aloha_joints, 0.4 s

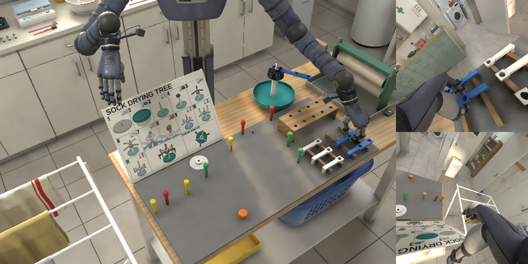R joints 40 38 -24 116 36 -100 35, 546 -240 1194, 0 0 -100, 100 0 0, 96, tips 15 -12 123, 21 106 124, 4 106 125, -13 107 122, -28 104 102. L joints 11 38 10 64 26 -49 13, 513 606 910, 0 0 -100, -84 -54 0, 16, tips 15 -30 124, 23 -61 125, 6 -61 125, -9 -40 62, -21 -39 56. Torso joints 896. Base. Camera 1545 81 1984, -71 -5 -71, -1 100 -5
[0.192, 0.660, 0.175, 1.115, 0.460, -0.858, 0.224, 0.17, 0.015, -0.030, 0.124, 0.023, -0.061, 0.125, 0.006, -0.061, 0.125, -0.009, -0.040, 0.062, -0.021, -0.039, 0.056, 0.697, 0.657, -0.419, 2.028, 0.627, -1.741, 0.603, 1.00, 0.015, -0.012, 0.123, 0.021, 0.106, 0.124, 0.004, 0.106, 0.125, -0.013, 0.107, 0.122, -0.028, 0.104, 0.102, 0.896, 0.000, 0.000, 0.000]

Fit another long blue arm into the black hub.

[0.023, 0.763, 0.179, 1.398, 0.732, -0.912, -0.032, 0.01, 0.017, -0.049, 0.118, 0.022, -0.052, 0.122, 0.006, -0.053, 0.122, -0.010, -0.041, 0.058, -0.021, -0.041, 0.054, 0.697, 0.657, -0.419, 2.028, 0.627, -1.741, 0.603, 1.00, 0.015, -0.012, 0.123, 0.021, 0.106, 0.124, 0.004, 0.106, 0.125, -0.013, 0.107, 0.122, -0.028, 0.104, 0.102, 0.896, 0.000, 0.000, 0.000]
